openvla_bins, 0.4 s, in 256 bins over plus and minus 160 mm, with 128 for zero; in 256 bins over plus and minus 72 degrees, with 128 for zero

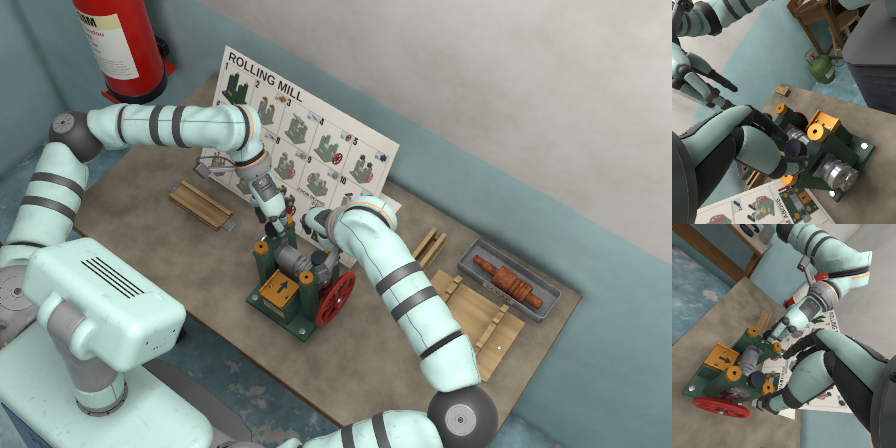R -26 35 1207, 0 51 86, -60 -69 41, 41, tips 12 3 105, 12 76 105, 5 37 62. L -114 2 1301, 1 50 86, -63 -67 40, 20, tips 19 -18 105, 12 -63 106, 6 -37 54. Base. Camera 1335, -1 -51 -86

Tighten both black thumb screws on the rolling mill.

150 161 100 129 133 136 128 128 128 128 128 128 128 128 128 128 106 108 100 128 121 116 129 126 135 128 128 123 129 128 128 131 128 128 128
